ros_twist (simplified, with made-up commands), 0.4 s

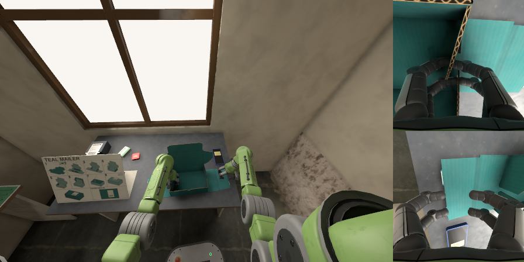R 492 -258 30, 0 30 -95, 1 95 30, 39, tips 19 -29 130, 18 26 129, -18 25 129, -18 -27 130. L 505 100 11, -1 -1 -100, 0 100 -1, 0, tips 16 -8 135, 18 -20 141, -18 -7 129, -18 8 129. Base. Camera 111 -12 868, 70 -10 -70, -14 -99 0

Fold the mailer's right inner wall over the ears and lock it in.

right_twist: {linear: {x: 0.000, y: -0.002, z: -0.004}, angular: {x: -0.02, y: 0.01, z: 0.00}}
right_gripper: {position: 0.043}
right_thumb: {thumb_x: 0.000, thumb_y: -0.002, thumb_z: 0.003}
right_index: {index_x: 0.000, index_y: 0.007, index_z: 0.001}
right_middle: {middle_x: 0.000, middle_y: 0.007, middle_z: 0.001}
right_ring: {ring_x: 0.000, ring_y: -0.006, ring_z: 0.003}
left_twist: {linear: {x: 0.000, y: 0.000, z: 0.000}, angular: {x: 0.00, y: 0.00, z: 0.00}}
left_gripper: {position: 0.000}
left_thumb: {thumb_x: 0.000, thumb_y: 0.000, thumb_z: 0.000}
left_index: {index_x: 0.000, index_y: 0.000, index_z: 0.000}
left_middle: {middle_x: 0.000, middle_y: 0.000, middle_z: 0.000}
left_ring: {ring_x: 0.000, ring_y: 0.000, ring_z: 0.000}
cmd_vel: {linear: {x: 0.000, y: 0.000}, angular: {z: -0.002}}
